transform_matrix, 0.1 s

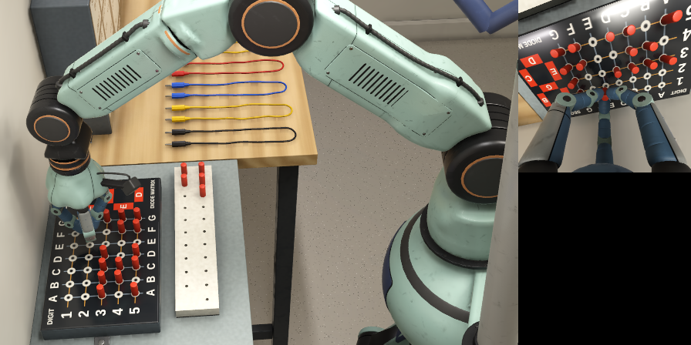R 554 146 73, -1 0 -100, 40 92 -1, 5, tips 0 -10 145, 10 6 145, -9 5 145. Base. Camera 57 838 1036, 20 -67 -72, -96 -29 1
matrix: -0.918 0.396 -0.012 0.554 0.396 0.918 -0.004 0.146 0.009 -0.008 -1.000 0.073; gripper: 0.005; thumb: 0.000 -0.010 0.145; index: 0.010 0.006 0.145; middle: -0.009 0.005 0.145
base: 0.000 0.000 0.000

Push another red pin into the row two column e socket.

matrix: -0.918 0.396 -0.007 0.555 0.396 0.918 0.000 0.147 0.006 -0.003 -1.000 0.071; gripper: 0.004; thumb: 0.000 0.005 0.136; index: -0.010 -0.006 0.131; middle: 0.011 -0.006 0.132
